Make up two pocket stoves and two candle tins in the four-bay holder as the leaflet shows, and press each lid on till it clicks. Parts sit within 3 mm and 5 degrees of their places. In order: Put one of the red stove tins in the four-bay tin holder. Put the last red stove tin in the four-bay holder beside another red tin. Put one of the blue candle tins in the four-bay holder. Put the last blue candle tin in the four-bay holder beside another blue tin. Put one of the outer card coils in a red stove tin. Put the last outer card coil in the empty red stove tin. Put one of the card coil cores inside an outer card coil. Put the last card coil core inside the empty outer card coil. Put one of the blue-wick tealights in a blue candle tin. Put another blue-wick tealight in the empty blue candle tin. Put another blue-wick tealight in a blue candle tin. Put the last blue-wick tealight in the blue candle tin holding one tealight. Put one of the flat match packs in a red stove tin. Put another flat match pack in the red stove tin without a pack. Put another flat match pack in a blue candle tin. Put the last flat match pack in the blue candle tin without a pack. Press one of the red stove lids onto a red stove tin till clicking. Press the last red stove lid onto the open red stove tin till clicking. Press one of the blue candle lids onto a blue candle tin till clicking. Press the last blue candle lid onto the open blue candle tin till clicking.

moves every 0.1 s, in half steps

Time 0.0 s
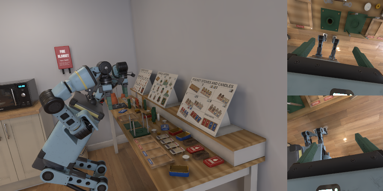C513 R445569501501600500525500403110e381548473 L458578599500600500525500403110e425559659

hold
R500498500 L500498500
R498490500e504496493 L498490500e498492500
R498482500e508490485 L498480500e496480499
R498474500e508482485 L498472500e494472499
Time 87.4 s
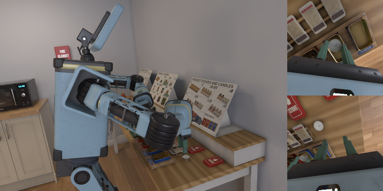C513 R536622457500600500519500402045e507562386 L507634496524596488457499410036e482552574

L500518500
L500514500
L500510500500500500510
hold
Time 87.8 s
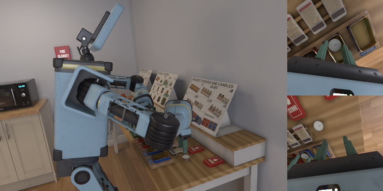C513 R536622457500600500519500402045e507562386 L507637496525596488457500410046e481553573

hold
hold
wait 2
R504506514 L499486504499492502500
R510514528 L496472511496480505500
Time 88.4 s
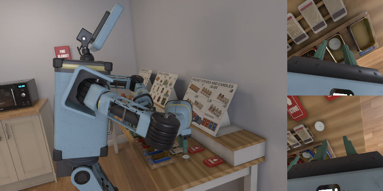C513 R537623459500600500519500402045e508562387 L507635496524596488461499408046e481553573

R520528548 L493466529494456511500
R526538563500502500500 L489468549492432518500e487496546
R523544560 L487472561489418520500e482500555
R519544546 L485474567491412520500e477502560
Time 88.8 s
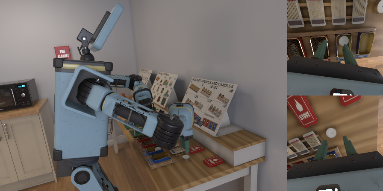C513 R541631471500600500518500402045e512568399 L504628507517598492512490401046e479552583

R511536525 L482480568494412519500e473506557
R505524510 L482482568496412518500e472506554
R499514502 L482484570498410518500e473504552
L484484568501412517500e472502548
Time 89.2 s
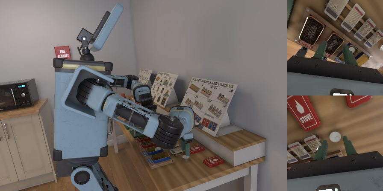C513 R542636473500600500518500402045e513571403 L500624522507600497572493431046e472553595

L487486559502424513500e475500540
L489488549503436511500e479498531
L491492535502456507500
L495494522503474505500
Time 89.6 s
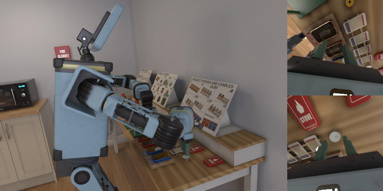C513 R542636473500600500518500402045e513571403 L498622532501600500594499466046e468553602

L499498510501488503500
hold
hold
hold
R500516500
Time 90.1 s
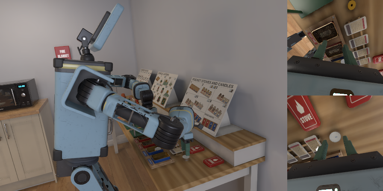C513 R542636473500600500518500402045e513571403 L498622533500600500595500469046e467553603

R500530500
R500532500
R500522500
R500514500
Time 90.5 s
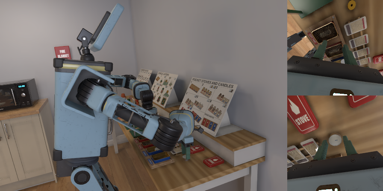C513 R543641473500600500518500402045e512573404 L498622533500600500595500469046e467553603

hold
R500502500
R500502500499500502488
hold
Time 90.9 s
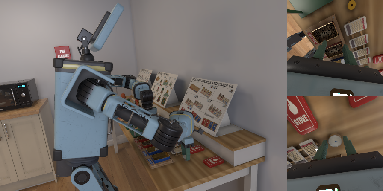C513 R542643473500600500518500402040e512574404 L498622533500600500595500469046e467553603

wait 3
R500500500500500500496
hold
hold
R498482499
R494462500
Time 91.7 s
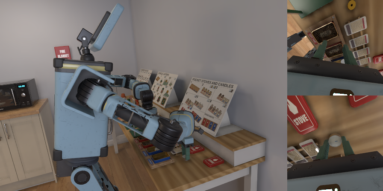C513 R542641473499600500518500402037e512573404 L498622533500600500595500469046e467553603

R472442503501498498500
R446432506500492500500
R419448510500488500500e498484480
R400478512500484500500e494498487
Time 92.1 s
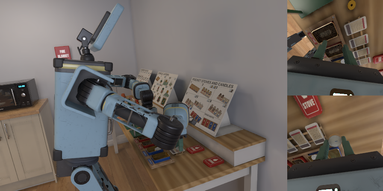C513 R534630474500600500521500402037e512569400 L498622533500600500595500469046e467553603

R402502511500484500500e492512493
R420514508499486502500e492516499
R452518506499490502500
R475518505500494500500
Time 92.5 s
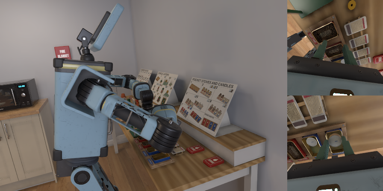C513 R515631476500600500532500405037e510572399 L498622533500600500595500469046e467553603

R491514501
hold
R500500500
hold
R500502500
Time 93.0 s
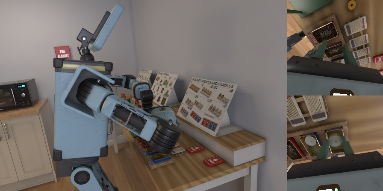C513 R514632476501600500533500406037e510573399 L498622533500600500595500469046e467553603

R500506500500498500500
R500514500499498502500
R500520500499498502500
R500522500
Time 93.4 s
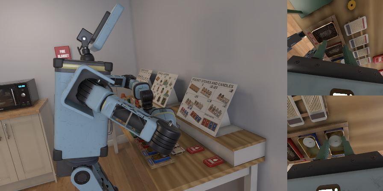C513 R514636476500600499535500406037e509574400 L498622533500600500595500469046e467553603

R500516500
R500508500500500500510
hold
hold
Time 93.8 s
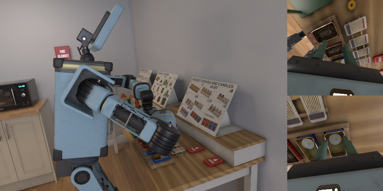C513 R514637476500600499535500406047e509575400 L498622533500600500595500469046e467553603

hold
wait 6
R503486497500506500500 L500482500
R506470489500516500500 L499458502503502499500
R517458468501540498500 L501428515
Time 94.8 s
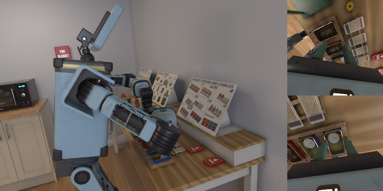C513 R515633474500600500526500403047e509574399 L498616533501600501595500468046e467551603

R526456445501564498500 L501414536504500499500
R535460431500576500500 L502436574507500498500
R538468428502576501500 L501472608507500498500e441468567
R534476433500568500500 L503498627504500499500e426480573
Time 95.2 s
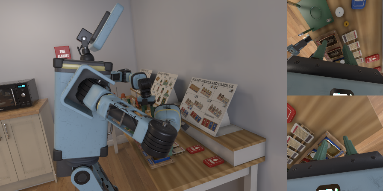C513 R522625460500600501472501404047e504568386 L498604551502600505595499468046e460542613

R528480444500558500500 L502508631504500499500e422488567
R519488460499540502500 L503514629506500500500e422496559
R514490475500522500500 L505512630507500498500e423494549
R506496489500510500500 L503512629507500498500e426494541
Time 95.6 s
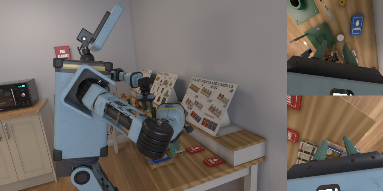C513 R526622452500600501448501415047e501564380 L498607579503600509595500468046e442540626

L503512629505500497500e430496534
L503512627505500497500e436498528
R502500501 L503512627507500498500e443498522
L503512627507500498500e451498516
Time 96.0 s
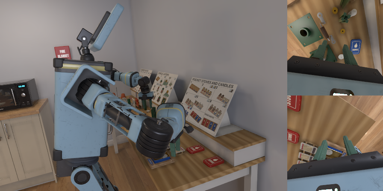C513 R527622452500600501447501415047e501563379 L498610607504599513595500468046e428540632

L503512627505500497500e458498512
L503514629505498497500e467500511
L505512630507498498500e477502507
L505512630507500498500e484504503
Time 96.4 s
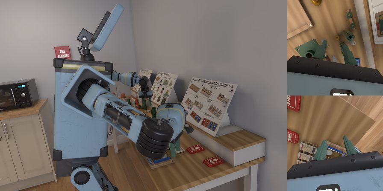C513 R526623452500600501447500415047e501564379 L498612631505599516595500469046e421540634

L505508628508500496500e491502501
L503510627508500496500e503504499
L503514627e514510496
L507510628505500497500e526512491
